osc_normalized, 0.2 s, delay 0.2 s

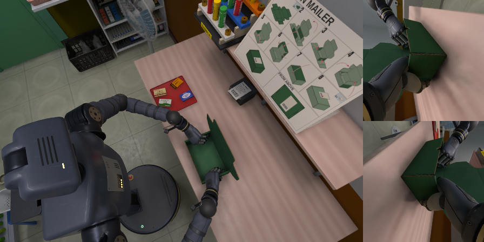R 524 -112 880, 66 2 -75, 0 100 3, 5, tips 10 43 123, 21 64 124, 4 63 125, -12 65 122, -27 68 109. L 524 115 878, 66 -2 -75, 0 100 -3, 5, tips 16 -33 124, 21 -53 125, 3 -53 126, -12 -54 122, -28 -53 109. Base. Camera 370 -196 1926, 7 40 -91, 94 -34 -7

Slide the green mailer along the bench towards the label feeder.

[-0.002, 0.006, -0.001, 0.000, 0.000, 0.000, 1.00, 0.000, 0.000, 0.000, 0.000, 0.000, 0.000, 0.000, 0.000, 0.000, 0.000, 0.000, 0.000, 0.000, 0.000, 0.000, -0.003, 0.006, 0.002, 0.000, 0.000, 0.000, 1.00, 0.000, 0.000, 0.000, 0.000, 0.000, 0.000, 0.000, 0.000, 0.000, 0.000, 0.000, 0.000, 0.000, 0.000, 0.000, -0.001, 0.000, 0.002]
